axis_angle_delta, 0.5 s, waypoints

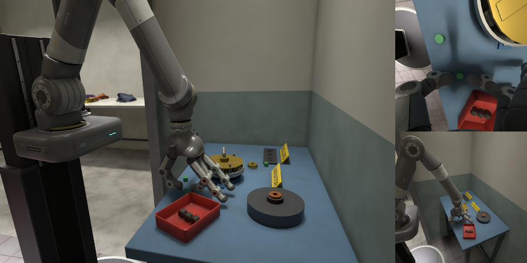R 472 42 14, 3 0 -100, 100 2 3, 24, tips 0 -26 157, 30 122 159, 0 21 159, -30 119 162. Base. Camera 781 -529 361, -41 87 -26, 91 41 -4

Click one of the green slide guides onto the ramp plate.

position: 0.0 0.0 -0.2; rotation: -0.55 -0.51 -0.66 0.2; gripper: 1.3; thumb: 0.0 0.4 0.0; index: 0.0 0.2 -0.3; middle: 0.0 -0.4 0.1; ring: 0.0 0.5 -0.5
base: 0.0 0.0 0.0
